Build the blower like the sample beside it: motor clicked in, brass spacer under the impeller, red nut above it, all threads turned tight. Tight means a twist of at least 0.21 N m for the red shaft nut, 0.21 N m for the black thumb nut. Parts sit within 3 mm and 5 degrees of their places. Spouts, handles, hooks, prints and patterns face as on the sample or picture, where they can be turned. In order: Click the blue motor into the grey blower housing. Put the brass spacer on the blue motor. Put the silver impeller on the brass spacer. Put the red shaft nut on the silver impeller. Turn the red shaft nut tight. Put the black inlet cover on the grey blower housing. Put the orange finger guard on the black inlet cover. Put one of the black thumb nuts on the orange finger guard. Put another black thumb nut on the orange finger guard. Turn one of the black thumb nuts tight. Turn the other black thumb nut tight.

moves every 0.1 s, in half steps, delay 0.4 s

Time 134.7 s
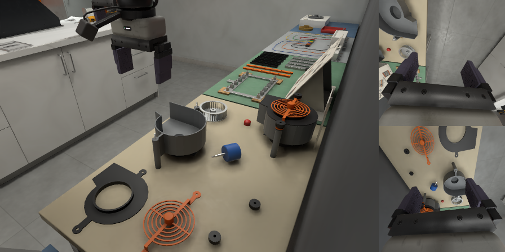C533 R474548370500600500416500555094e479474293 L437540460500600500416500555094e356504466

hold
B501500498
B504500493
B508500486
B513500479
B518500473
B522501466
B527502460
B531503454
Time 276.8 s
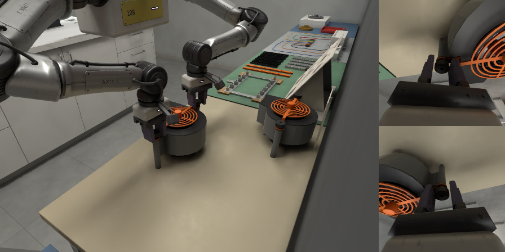C533 R472605395501600500441500419034e412534346 L505605445500600500417500444033e560549504

hold
hold
hold
hold
hold
hold
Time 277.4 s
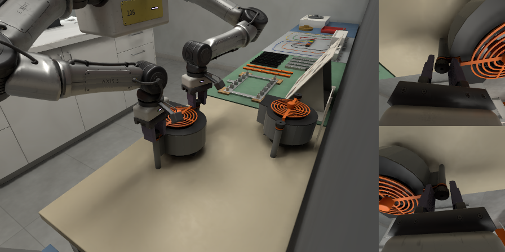C533 R472605395501600500444500417031e412534346 L505605445500600500417500444027e560549504

hold
R500500500500544500500 L500500500500544500500
R500500500500588500500e496506501 L500500500500588500500
R500500500500604500500 L500500500500606500500
R500500500500604500500 L500500500500606500500e511452478
R500500500500604500500 L500500500500604500500
R500500500500604500500 L500500500500606500500
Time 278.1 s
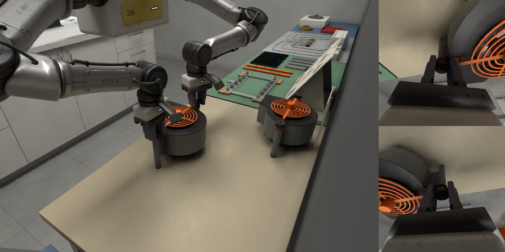C533 R472605395501600500427500431026e412535347 L505605445500600500407500464026e561545502

R500500500500604500500 L500500500500606500500
R500500500500604500500 L500500500500606500500
R502500500500606500500 L500500500500606500500
R502500500500606500500 L500500500500606500500e499456475
R502500500500604500500 L500500500500606500500
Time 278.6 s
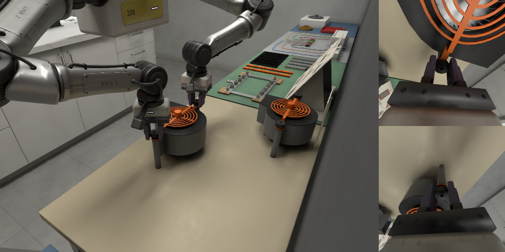C533 R472605395500600500402500521026e409538348 L504605445500600500419500558026e562534497

R502500500500604500500e495508503 L500500500500606498500
R502500500500604500500 L500498500500604500500
R502500500500604500500 L500498498502604500500
R502500500498606500500 L500498498502606498500
R502500500498606500500 L500498498500606498500
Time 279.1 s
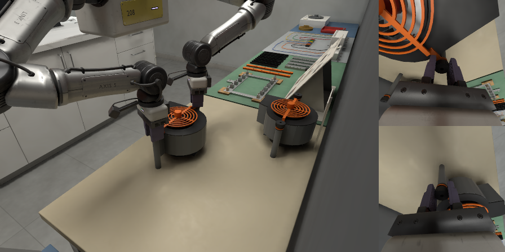C533 R472605395500600500464500593026e407542350 L504605445500600500504500600026e562523491

R502500498500604500500 L500498498500606498500
R502500498500604500500 L500498498500606498500e485460473
R502498498498604500500 L500498498500606498500
R502498498498604500500e496514507 L500498498500606498500
R500498498500606500500 L500498498500606500500
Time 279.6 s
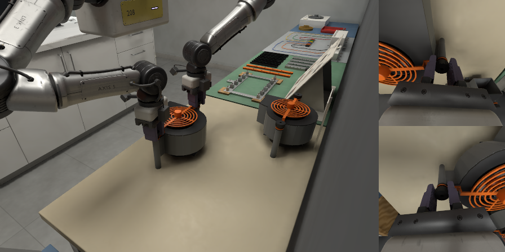C533 R472605395500600500557500582026e404546352 L504605445500600500586500551026e560514485

R500498498500606500500 L500498498500602498500
R500498498500604500500 L500498498500582498500
R500498498500600500500e494514509 L500498498500556500500
R500498498500580500500 L500498498500530500500
R500498498500556500510 L500498498500510500510
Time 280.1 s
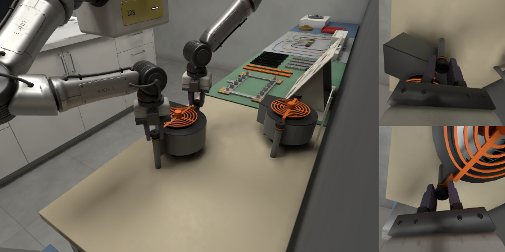C533 R472605395500600500600500498026e402551354 L505605445500600500590500456026e556505479

R500498498500530500508 L500498498500500500508
hold
hold
L500500502
hold
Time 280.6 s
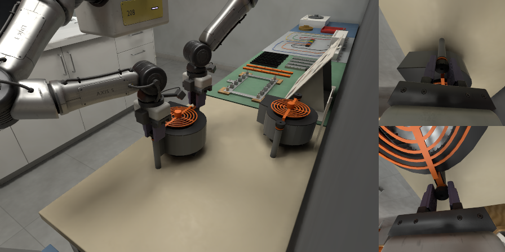C533 R472605395501600500573500432027e401554356 L505605445500600500569500428026e554503477

hold
hold
hold
hold
R500500500500456500500 L500500500500456500500e507508507
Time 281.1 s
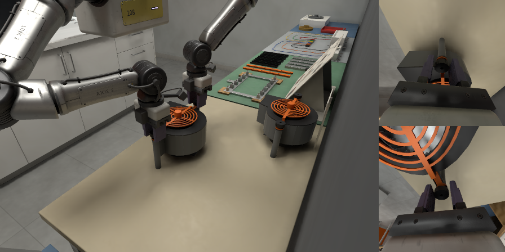C533 R472605395501600500572500431034e401554356 L505605445500600500569500428034e554503477

R500500500500410500500 L500500500500412500500
R500500500500394500500e511478488 L500500500500394500500
R500500500500392500500 L500500500500392500500
R500500500500392500500 L500500500500392500500
R500500500500392500500 L500502500500392500500
R500500500500392500500 L498500500500394500500
R500500500500392500500 L500500500500392500500e509530518
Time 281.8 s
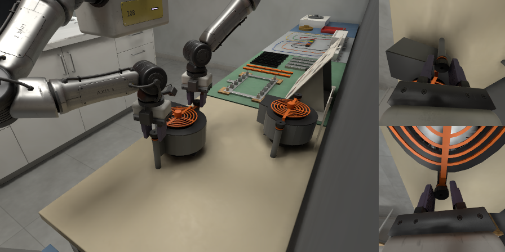C533 R472605395500600500600500497034e403550354 L505605445500600500600500492034e558509482

R500500500500392500500e513478488 L500500500498392500500
R500500500500392500500 L500500500498394500500
R500500500500392500500 L500500500500394500500
R498500500500392500500 L500502500500392500500
R498500500500394502500 L500502500500392500500
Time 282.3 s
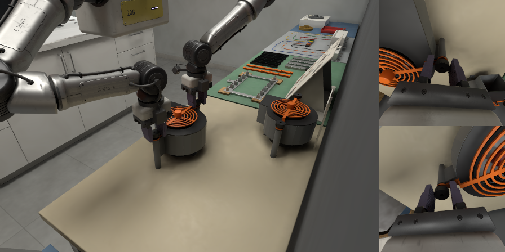C533 R472605395501600500556500583034e405545351 L505605445500600500560500580034e561518488

R500498500500394502500 L500500500500392500500
R502500500500392500500 L500500500500394500500e500534518
R500500500500392500500 L500500500500394500500
R500500500500392500500 L500500500500392500500
R500500500500392500500 L500500500500392500500
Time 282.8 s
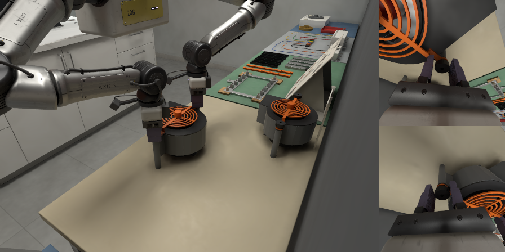C533 R472605395500600499460500591034e407542349 L505605445500600500464500593034e563529494

R500500500500392500500e512480492 L500500500498392500500
R500500500500392500500 L500500500498394498500
R500498500500392500500 L500500500500394500500
R500500500500392502500 L498502500500396500500e491538516
R500500500500392502500 L500502502500416500500
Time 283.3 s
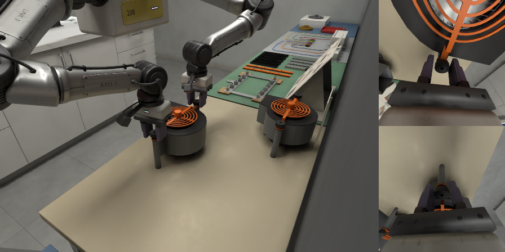C533 R472605395500600499403501524034e410538348 L505605445500600500404500529034e562540500

R500500500502396500500 L500500500500444500500
R500500500502418500500 L500500500500470500500
R500500498500444500500
R500500500500470500500
hold
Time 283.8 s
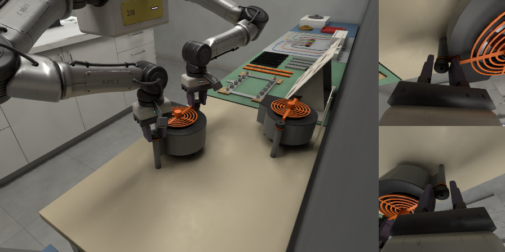C533 R472605395500600499428500430034e412534346 L505605445500600500417500445034e560549504

hold
R500500500500500500466 L500500500500500500465
hold
hold
hold
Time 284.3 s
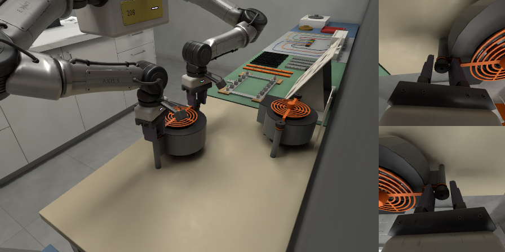C533 R472605395500600500458500409034e413533346 L505605445500600500422500438034e559549505

hold
hold
hold
hold
R500500500500546500500 L500500500500546500500
R500500500500590500500 L500500500500592500500
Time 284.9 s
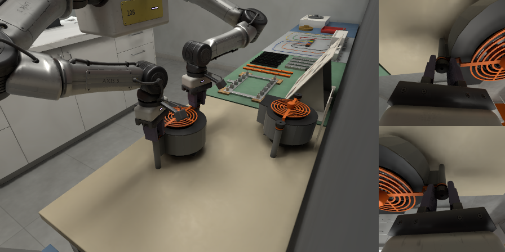C533 R472605395500600500458500409025e413533346 L505605445500600500422500438027e559549505

R500500500500606500500e493510503 L500500500500610500500
R500500500500608500500 L500500500500610500500e511452476
R500500500500610500500 L500498500500610500500
R500500500498608500500 L500498500500608500500
R500500500498608500500 L500498500500608500500
R500500500500608500500 L500498500500610500500
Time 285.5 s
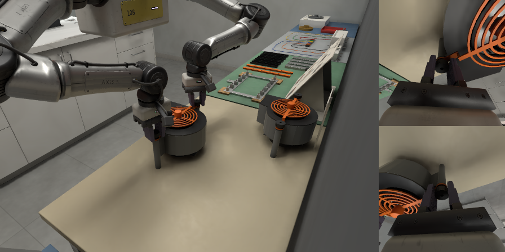C533 R472605395500600500413500452025e411535347 L505605445500600500400500498027e562541500

R500500500500608500500 L500498500500610500500e499452473
R500500500500608500500 L500498500500610498500
R502500500500610500500 L500498500500610498500
R502500500500610500500e495512505 L500498500500610500500
R502498500500608500500 L500498500500610500500
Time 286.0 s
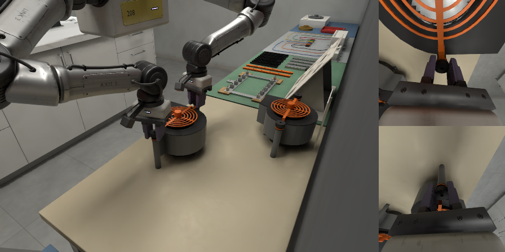C533 R472605395500600500418500557025e408540348 L504605445500600500455500589027e563529494

R502498500500608500500 L500498498500610498500
R502498500500608500500 L500498498500610498500
R502498500500608500500 L500498498500610498500
R502498500500608500500e495512505 L500498498500610498500e485458473
R502498500498608500500 L500498498500610498500
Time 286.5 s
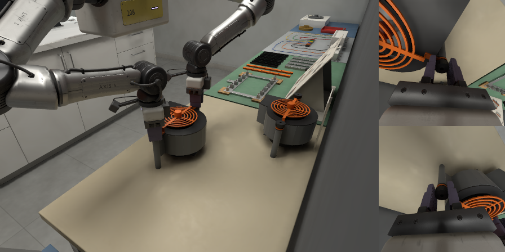C533 R472605395500600500506500600025e406544350 L504605445500600500553500585027e561519488

R502498498498608500500 L500498498500610498500
R500498498498608500500 L500498498500610498500
R500498498498610500500 L500498498500610498500
R500498498498610500500e494514509 L500498498500606498500
R500498498498608500500 L500498498500584498500
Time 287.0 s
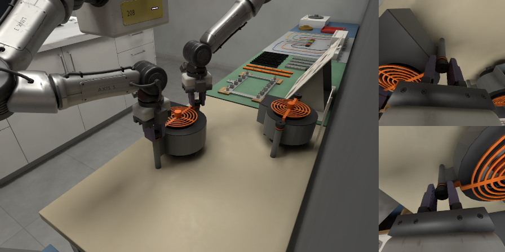C533 R472605395500600500583500556025e404548352 L505605445500600500600500508027e558509482

R500498498500604500500 L500498498500558498500
R500498500500584500500 L500498498500530498500
R500498500500558500510 L500498498500510498510
R500498500500530500509 L500498498500502500507
hold
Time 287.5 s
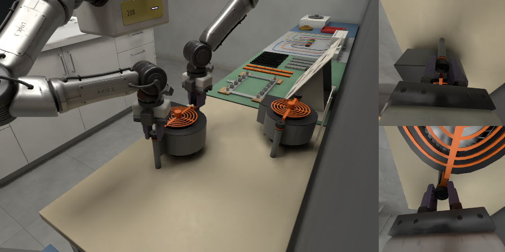C533 R472605395501600500587499451025e401552355 L505605445500600500565500424027e554502477

L500498500
hold
hold
hold
hold
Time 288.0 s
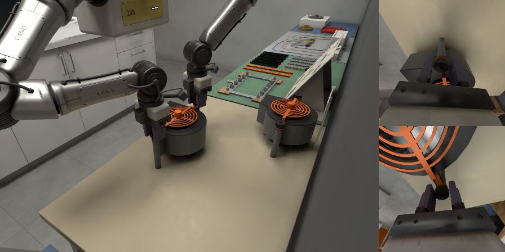C533 R472605395501600500571499429035e401554356 L505605445500600500562500421034e554502477

hold
R500500500500458500500 L500500500500456500500e502508502
R500500500500414500500 L500500500500414500500
R500500498500398500500 L500500500500398500500
R500500500500398500500e511480486 L500502500500396500500
R500500500500396500500 L500500500500396500500
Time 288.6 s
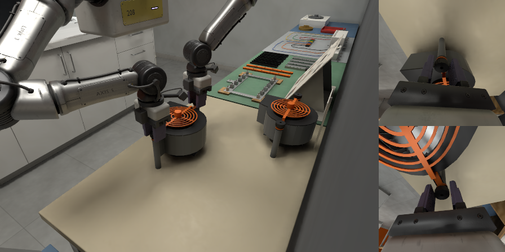C533 R472605395501600500584499446034e401553356 L504605445500600500577500437034e554502477

R500498498500396500500 L500500500500396500500
R500500500500396500500 L502500500500396498500
R500500500500396500500 L500500500500396498500
R500500500500396500500 L500500500498396500500
R500500500500398502500e512480490 L500500500498396500500e511530518
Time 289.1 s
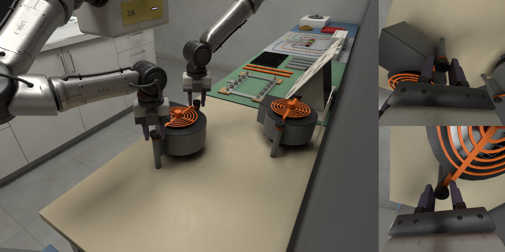C533 R472605395501600500595499530034e403548353 L505605445500600500598500519034e559511483

R500500500500398502500 L500500502500398500500
R500500498500396500500 L500500500500398500500
R500500500500396500500 L500502500500396500500
R500500502500398500500 L500502500498396500500
R500500500500398500500 L500500500498396500500
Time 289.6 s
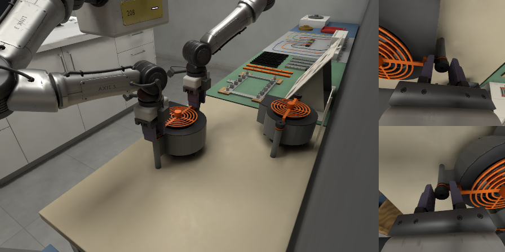C533 R472605395500600499520501598034e406544351 L505605445500600500531500595034e561520489

R500500500500396500500 L500500500500396500500e502536521
R500500500500396500500 L498500500500398500500
R500498500500396500500 L500500500500396500500
R500498500500398502500e512480492 L500500500498396500500e498536520
R500500500500398502500 L500500500498396500500
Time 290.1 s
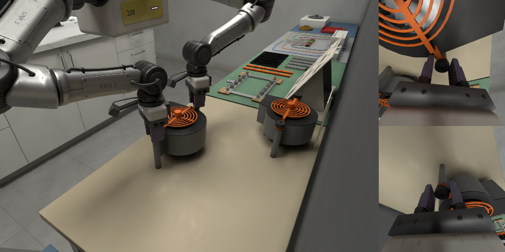C533 R472605395501600499430501572034e408541349 L505605445500600500439500579034e563531495

R500500498500396500500 L500500500500398500500
R500500500502396500500 L500502500500398500500
R500500500500396500500 L498500500500396500500e493536517
R500500500500396500500 L500500500500400500500
R500500500500398500500 L500500500500420500500
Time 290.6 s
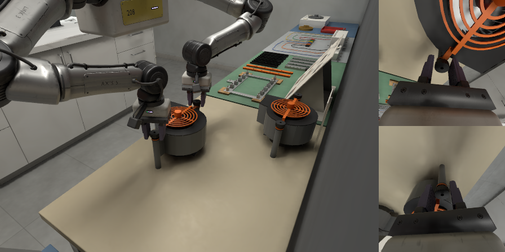C533 R472605395500600499400500493034e410537347 L505605445500600500400500504034e562541501

R500500500500402500500 L500500502500444500500
R500500500500420500500e511482494 L500500500500472500500
R500500500500444500500
R500500500500470500500
L498500500500500500500
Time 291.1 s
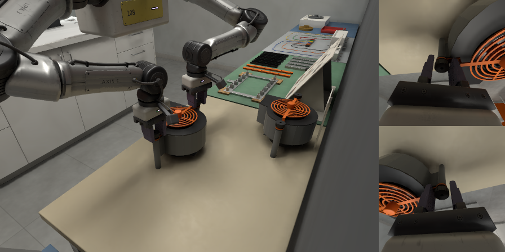C533 R472605395500600500448500414034e412534346 L504605445500600500427500431034e559550505

R500500500
R500498500500502500466 L500500500500500500466
hold
R500500500
hold
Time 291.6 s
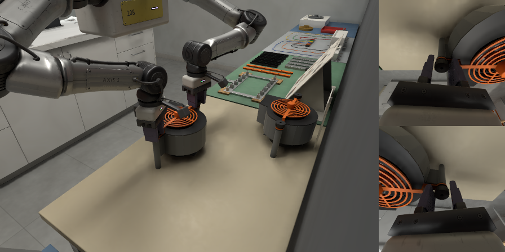C533 R472605395500600500473500404034e414532346 L504605445500600500430500428034e559551505

hold
hold
hold
hold
R500500500500542500500 L500500500500544500500
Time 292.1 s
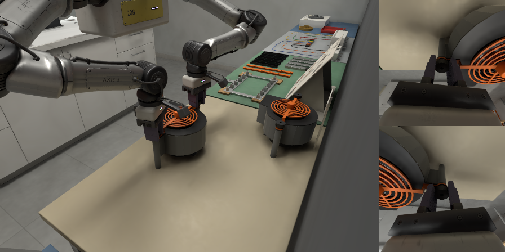C533 R472605395500600500472500404026e414532346 L505605445500600500430500428026e559551505

R500500500500586500500 L500500500500588500500
R500500500500604500500 L500500500500604500500
R500500500500604500500 L500500500500604500500e511454478
R500500500500604500500 L500500500500604500500
R500500500500604500500 L500500500500604500500
R500500500500604500500 L500500500500604500500
R500500500500604500500 L500500500500606500500
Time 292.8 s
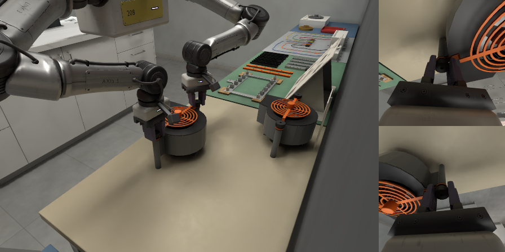C533 R472605395500600500423500437026e411535347 L505605445500600500402500481026e561542501

R500500500500602500500 L500500500500606500500e503456476
R500500500500602500500e495510503 L500500500500604500500
R500500500500604500500 L500500500500604500500
R500500500500604500500 L500500500500604500500
R500500500498604500500 L500500500500604500500
